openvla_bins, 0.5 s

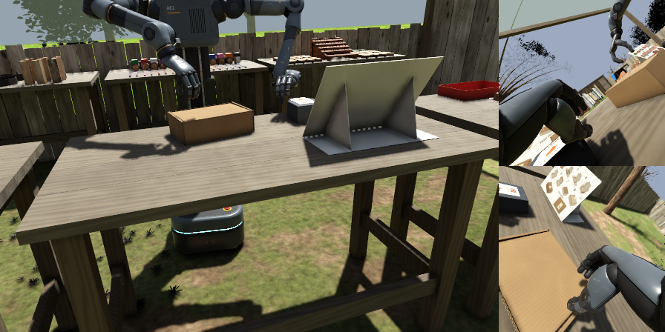R -218 -260 1221, 4 85 52, 79 29 -53, 52, tips 17 9 124, 26 77 125, 6 77 125, -16 80 121. L 135 -295 1467, -16 89 -42, 22 45 87, 28, tips 17 -23 124, 25 -68 125, 6 -68 124, -14 -68 121. Base. Camera 1249, -4 -92 -39

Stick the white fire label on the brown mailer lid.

127 128 128 128 128 128 91 127 133 128 127 122 128 128 120 128 129 121 128 178 110 176 96 105 130 69 128 129 128 128 128 128 128 127 128 128 128 128 128 128 128
